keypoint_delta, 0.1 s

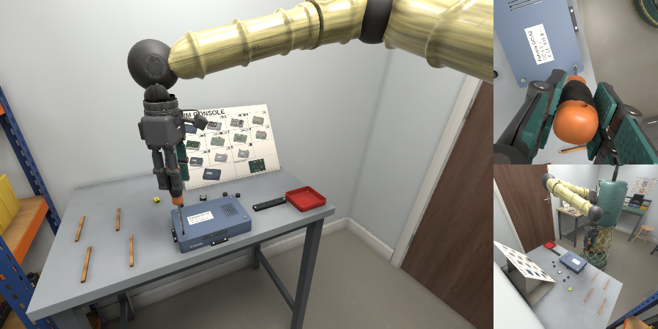R -162 254 445, 2 100 0, -12 1 -99, 31. Base. Camera 472, 0 44 90, 100 -1 0

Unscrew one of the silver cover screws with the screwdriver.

R501496502513501483484500511 B500500500
